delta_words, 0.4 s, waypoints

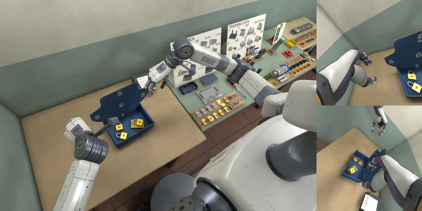R 70 649 496, -2 100 1, -86 -1 -51, 46, tips 15 16 124, 24 77 125, 6 78 125, -10 40 67, -21 39 59. L -208 663 280, -4 96 27, 77 21 -61, 47, tips 15 -16 124, 23 -78 125, 6 -78 125, -10 -40 66, -21 -39 59. Base. Camera 934, 10 84 53, 99 -12 0

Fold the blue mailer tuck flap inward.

R right 0 tipaway 0 open 1t500499500i500500500m500500500r500500500l500500500 L right 107 up 51 away 105 tipnear 9 cw 14 tipleft 6 close 1t500500500i500500500m500500500l499500500 B500500500
